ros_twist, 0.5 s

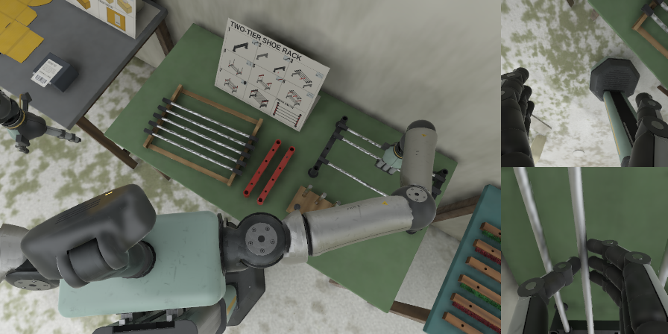R 350 -738 96, 5 -4 -100, -80 60 -6, 7, tips 0 -13 144, 23 11 146, 0 11 146, -23 11 146. L 429 360 351, -1 1 -100, 0 -100 -1, 126, tips 0 76 145, 23 -74 147, 0 -74 147, -23 -74 147. Base. Camera 25 -219 1260, 29 -1 -96, -8 -100 -1

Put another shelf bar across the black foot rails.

right_twist: {linear: {x: 0.001, y: 0.000, z: -0.024}, angular: {x: 0.00, y: 0.00, z: 0.00}}
right_gripper: {position: 0.000}
right_thumb: {thumb_x: 0.000, thumb_y: 0.000, thumb_z: 0.000}
right_index: {index_x: 0.000, index_y: 0.000, index_z: 0.000}
right_middle: {middle_x: 0.000, middle_y: 0.000, middle_z: 0.000}
right_ring: {ring_x: 0.000, ring_y: 0.000, ring_z: 0.000}
left_twist: {linear: {x: 0.000, y: 0.000, z: 0.000}, angular: {x: 0.00, y: 0.00, z: 0.00}}
left_gripper: {position: 0.126}
left_thumb: {thumb_x: 0.000, thumb_y: 0.000, thumb_z: 0.000}
left_index: {index_x: 0.000, index_y: 0.000, index_z: 0.000}
left_middle: {middle_x: 0.000, middle_y: 0.000, middle_z: 0.000}
left_ring: {ring_x: 0.000, ring_y: 0.000, ring_z: 0.000}
cmd_vel: {linear: {x: 0.000, y: 0.000}, angular: {z: 0.000}}
